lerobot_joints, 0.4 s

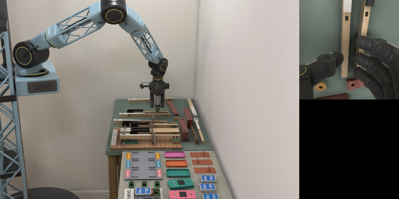R joints 37 58 43 104 -46 34 -43, 732 -11 66, 6 20 -98, 30 93 21, 17, tips 0 -21 176, 30 19 178, 0 19 178, -30 19 178. Torso joints 582. Camera 5 -2009 833, 30 90 -32, 95 -32 0
{"j1.pos": 36.9, "j2.pos": 58.3, "j3.pos": 42.8, "j4.pos": 103.6, "j5.pos": -45.6, "j6.pos": 33.6, "j7.pos": -43.5, "grip.pos": 11, "thumb_x.pos": 0.0, "thumb_y.pos": -21.5, "thumb_z.pos": 175.8, "index_x.pos": 30.3, "index_y.pos": 19.2, "index_z.pos": 177.8, "middle_x.pos": 0.0, "middle_y.pos": 18.9, "middle_z.pos": 177.8, "ring_x.pos": -30.3, "ring_y.pos": 19.0, "ring_z.pos": 177.7, "t1.pos": 582.1}

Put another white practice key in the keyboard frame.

{"j1.pos": 35.8, "j2.pos": 60.1, "j3.pos": 40.8, "j4.pos": 103.0, "j5.pos": -46.7, "j6.pos": 31.7, "j7.pos": -43.0, "grip.pos": 11, "thumb_x.pos": 0.0, "thumb_y.pos": -21.6, "thumb_z.pos": 175.7, "index_x.pos": 30.3, "index_y.pos": 19.3, "index_z.pos": 177.8, "middle_x.pos": 0.0, "middle_y.pos": 19.5, "middle_z.pos": 177.8, "ring_x.pos": -30.3, "ring_y.pos": 18.4, "ring_z.pos": 177.6, "t1.pos": 582.1}
